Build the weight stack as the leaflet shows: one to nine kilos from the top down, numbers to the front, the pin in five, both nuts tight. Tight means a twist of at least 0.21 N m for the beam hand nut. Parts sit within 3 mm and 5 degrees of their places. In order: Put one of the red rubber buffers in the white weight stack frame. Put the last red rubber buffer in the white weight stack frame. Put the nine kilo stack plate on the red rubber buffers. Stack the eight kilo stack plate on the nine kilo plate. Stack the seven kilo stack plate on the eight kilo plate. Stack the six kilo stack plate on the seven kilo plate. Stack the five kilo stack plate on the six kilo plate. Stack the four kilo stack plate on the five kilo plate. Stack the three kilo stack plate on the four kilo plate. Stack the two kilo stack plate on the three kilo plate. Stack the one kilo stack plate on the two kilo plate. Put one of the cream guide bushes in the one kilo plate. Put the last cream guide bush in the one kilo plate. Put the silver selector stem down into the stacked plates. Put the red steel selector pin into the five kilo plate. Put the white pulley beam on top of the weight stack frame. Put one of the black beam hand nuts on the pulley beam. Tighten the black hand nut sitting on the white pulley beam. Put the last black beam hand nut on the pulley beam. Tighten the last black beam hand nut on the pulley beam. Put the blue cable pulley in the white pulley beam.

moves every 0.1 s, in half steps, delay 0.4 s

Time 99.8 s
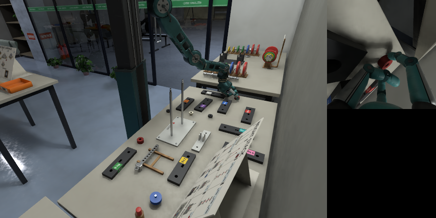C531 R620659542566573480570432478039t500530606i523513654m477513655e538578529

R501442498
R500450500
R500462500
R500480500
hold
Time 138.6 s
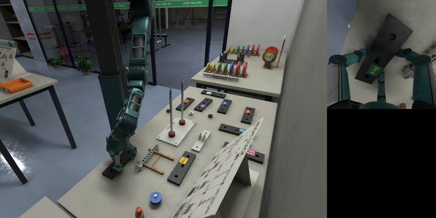C531 R442658397500600500588500452078t500451652i541524652m460523652e464576449

Rt500505500i496498500m504498500
Rt500501500i496497500m504498500
Rm500500501
hold
Ri496497500m499500500
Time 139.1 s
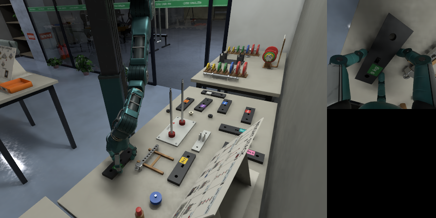C531 R442658397501600500588500452077t500454653i541524652m459524652e464576449

hold
hold
Ri495497500
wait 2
Ri499500500
Rt500513498i484491496m516491497
Rt500525493i470482489m530482490
Rt500534488i460477480m539478482
Rt500536487i466480483m532481485
Rt500537488i474484487m524485488
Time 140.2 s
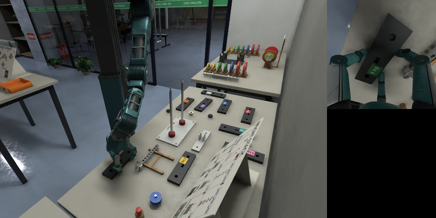C531 R442658397501600500588499452075t500454653i539522653m460523652e464576449

Rt500538488i480486490m518487491
Ri481485490m518487491
R499498502i481484490m517486491
R499484502i482483490m517485491
R499468502i482483490m516484491
R497444498i483482489m516483491
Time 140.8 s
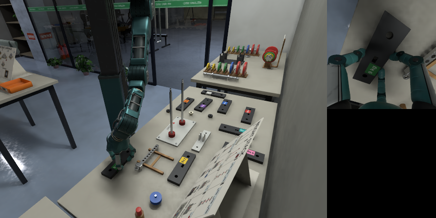C531 R442658397500600500588500452056t500450652i525515649m474515649e464575449

R498426499i483481489m515482491
R500430500i484480490m515482491
R500448500i484480490m514481491
R500472500i485479490m513481491
Ri486479490m513481492
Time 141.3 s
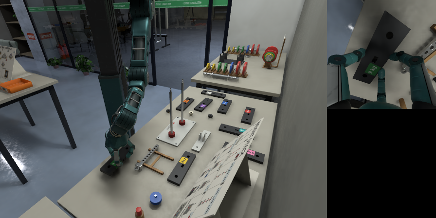C531 R442651397501600500588499452056t500450652i525515650m474515649e464578452

Ri486479490m512480492
Ri487478491m511480492
Ri487478491m511480492 B500500500
Ri488478491m510479492 B495500503
Ri489477490m510479492 B486500509
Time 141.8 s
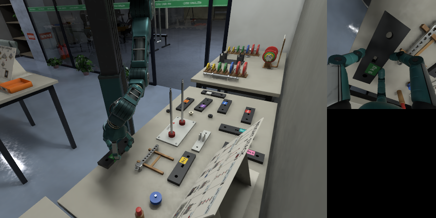C531 R442643397501600500588499452056t500450652i525515650m474515650e464580454

Ri489477491m509479493 B475499520
R494494501i490477491m508479493 B465499532
Ri491477491m508478492 B456498539
Ri491477492m507478493 B448497544
Ri491477492m507477493 B442496548
R500494500i491477492m507477493 B438495549
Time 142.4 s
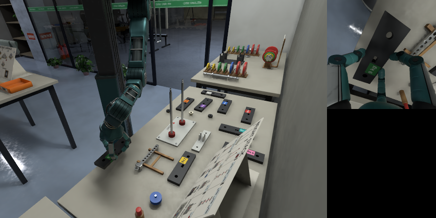C531 R437642397500600500588500452056t500451652i526515650m474515650e459579454

Ri491477492m507477493 B434495549
Ri491477492m507477493 B432495547
Ri491477492m507477493 B433495545
Ri491477492m507477493 B436495542
Ri491477492m506477493 B439495538
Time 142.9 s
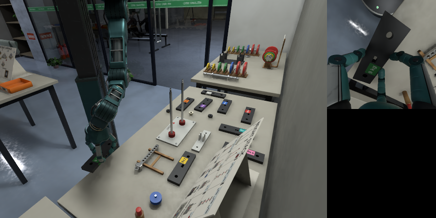C531 R424642393501600500594499465056t500451652i526515650m474515650e437579453

Rt500538487i491477492m506477493 B444496533
R502494501i491477492m506477493 B451496527
Ri491477492m506477493 B460497522
Ri491477492m506477493 B469497515
R502494501i491477492m506477493 B479497508
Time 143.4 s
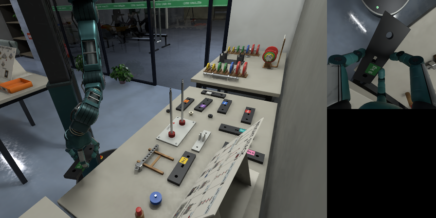C531 R407643386501600500598499482056t500451652i526515650m474515650e411579448

R503494502i491477492m506477493 B489498502
Ri491477492m506477493
Ri491477492m506477493
Ri491477492m506477493
Ri491477492m506477493
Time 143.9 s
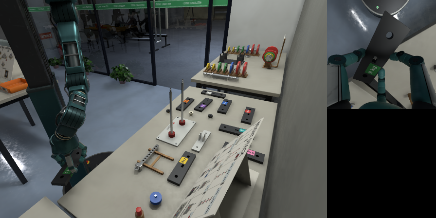C531 R397643381501600501600499491056t500451652i526515650m474515650e396579442

Ri491477492m506478493
Ri491477492m506478493
Ri491477492m506478493
Ri491477492m506478493
Ri491477492m506478493
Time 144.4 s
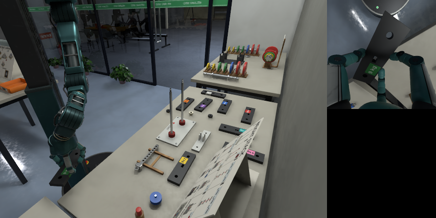C531 R397643381501600500599499490056t500451652i526515650m474515650e395579442

Ri491477492m506478493 B500500500
R520484503500490500500i491477492m506478493
R555468505502476497500i491477492m506478493
R584452516502462497500i491477492m506478494
R601440526500452500500i491477492m506478494
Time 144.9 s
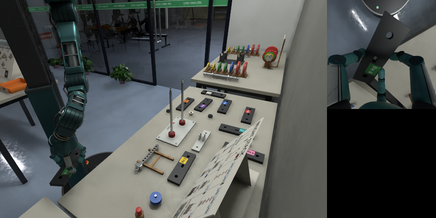C531 R397643381501600500600499490056t500451652i526515650m474515649e395579442

R603432540498448503500i491477492m506478494
R597426548496448505500i491477492m506478494
R590422553496446505500i491477492m506478494
R589422555499444502500i491477492m506478494
R589422555500442500500i491477492m506478494
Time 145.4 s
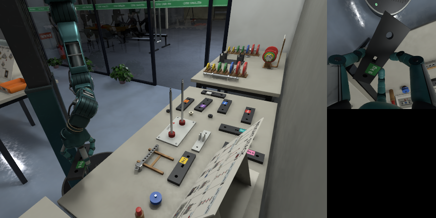C531 R413634383502600502599497517056t500451652i526515650m474515649e401580445

R588422554500440500500i491477492m506478494
R588422554501438498500i491477492m506478494
R586424552501436498500t500539487i491477492m506478494
R583422553500434500500i491477492m506478494
R581424559500434500500i491477492m506478494
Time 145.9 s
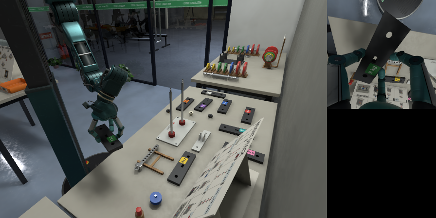C531 R439615397500600500577500564056t500451652i526515650m474515649e412582455

R580424563500436500500i491477492m506478494
R579424567500436500500i491477492m506478494
R577428576498436499500i491477492m506478494
R574434584498434499500i491477493m505478494
R566442590500434500500i491477493m505478494
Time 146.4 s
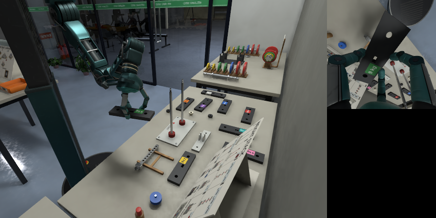C531 R463596412499600501526499597056t500451652i526515650m474515649e424577460

R560450595501436498500i491477492m505478494
R550460598500436497500t500538489i473485485m525485487
R542470602500436497500
R531484596501440498500
R519502586503448500500
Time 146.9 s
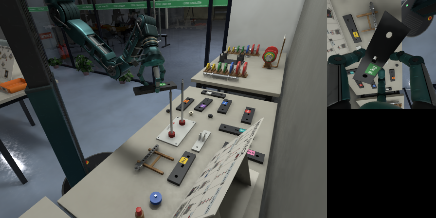C531 R484579434498600500464499593056t500451652i526515650m474515649e437570467

R507520559504466501500t500539488i476486486m521488488
R499532527502484501500
R496526505
R496508499
Rt500540488i478486487m520487489
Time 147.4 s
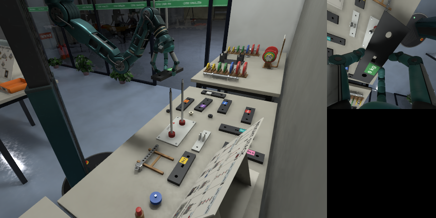C531 R495575460498600500419498559053t500449653i523513650m477513649e442569478

Ri478486487m520487489
Ri478485487m520487489
Ri478485487m520487489
R498492499500500497500i478485487m520487489
Ri478485487m520486489
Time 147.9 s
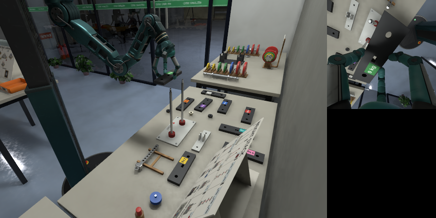C531 R495581463497600501415497553053t500449653i523513650m477513649e439572480

R497492500i478485487m519486489
Ri479484487m519486489
Ri479484487m519486489
R497492500i479484487m519486489
R502492497i479484487m519486489
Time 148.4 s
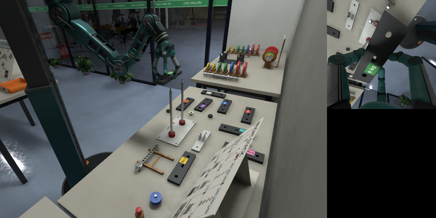C531 R495581463497600501415497553053t500449653i523513650m477513649e439572480

R520494485500500497500i479484487m519485489
R535494474i479483487m519485489
R537494473500500497500i479483487m519485489
R529494479501500496500i479483487m519485489
R518494486i480483487m518485489
R509494492i480483487m518485489
